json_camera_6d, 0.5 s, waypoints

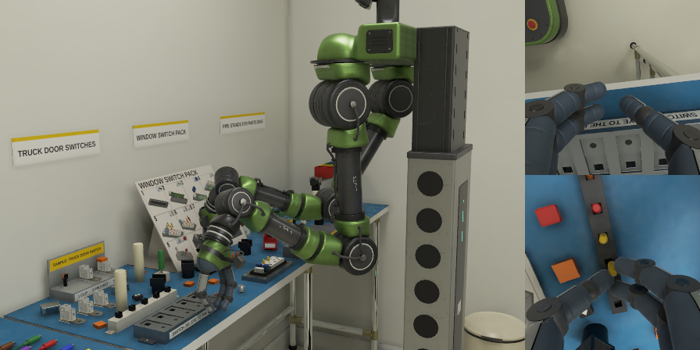R -135 242 1743, 12 98 16, 83 -1 -56, 0, tips 0 -7 145, 12 10 147, -12 4 145. L -107 297 1320, 2 99 16, -65 13 -75, 13, tips 0 15 145, 12 -14 147, -12 -15 147. Base. Camera 545, -1 -99 -16
{"right": {"position": [-0.135, 0.242, 1.743], "rotation": [0.549, -0.200, 0.812, 0.828, -0.007, -0.561], "gripper": 0.000, "thumb": [0.000, -0.007, 0.145], "index": [0.012, 0.010, 0.147], "middle": [-0.012, 0.004, 0.145]}, "left": {"position": [-0.107, 0.297, 1.320], "rotation": [0.762, 0.087, -0.642, -0.647, 0.130, -0.751], "gripper": 0.013, "thumb": [0.000, 0.015, 0.145], "index": [0.012, -0.014, 0.147], "middle": [-0.012, -0.015, 0.147]}, "base": [0.000, 0.000, 0.000]}

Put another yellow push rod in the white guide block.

{"right": {"position": [-0.051, 0.208, 1.718], "rotation": [0.422, -0.207, 0.883, 0.899, -0.028, -0.436], "gripper": 0.000, "thumb": [0.000, -0.003, 0.144], "index": [0.012, 0.004, 0.145], "middle": [-0.012, 0.003, 0.145]}, "left": {"position": [-0.107, 0.297, 1.320], "rotation": [0.762, 0.087, -0.642, -0.647, 0.130, -0.751], "gripper": 0.012, "thumb": [0.000, 0.015, 0.146], "index": [0.012, -0.014, 0.147], "middle": [-0.012, -0.015, 0.147]}, "base": [0.000, 0.000, 0.000]}
